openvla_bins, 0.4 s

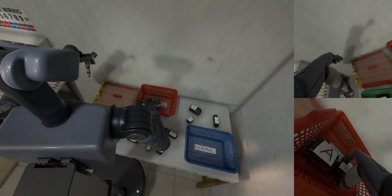R 71 73 1187, 24 63 74, 21 -78 59, 52, tips 15 9 124, 24 77 125, 6 75 126, -10 42 56, -22 42 51. L -362 -190 897, -2 60 80, 1 80 -60, 96, tips 15 12 123, 21 -106 124, 4 -106 125, -13 -107 122, -28 -104 102. Base. Camera 1780, 2 -60 -80

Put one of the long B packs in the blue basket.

129 113 107 128 128 129 184 128 126 128 128 136 128 128 137 128 128 127 134 128 127 132 128 128 128 128 128 128 255 128 128 128 128 128 128 128 128 128 128 128 128 128 128 128 128 128 128
